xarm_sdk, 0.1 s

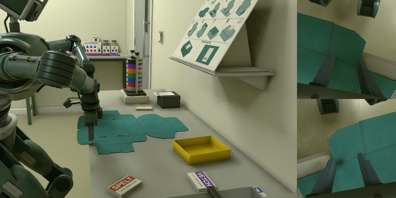R 308 -168 42, 0 24 -97, 0 97 24, 40. L 308 157 42, 0 -25 -97, 0 97 -25, 41. Base. Camera 289 -1225 464, 22 94 -26, 97 -23 2
right.set_servo_cartesian([307.9, -168.2, 42.0, 166.3, 0.1, -179.9])
right.set_gripper_position(311)
left.set_servo_cartesian([307.8, 157.5, 42.3, -165.5, -0.2, -179.9])
left.set_gripper_position(314)
base.move(0.0, 0.0, 0.0)

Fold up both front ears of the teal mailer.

right.set_servo_cartesian([308.2, -176.9, 24.6, 165.7, 0.1, -179.9])
left.set_servo_cartesian([308.3, 166.6, 25.1, -164.9, -0.1, -179.9])
base.move(-0.1, 0.0, 0.0)
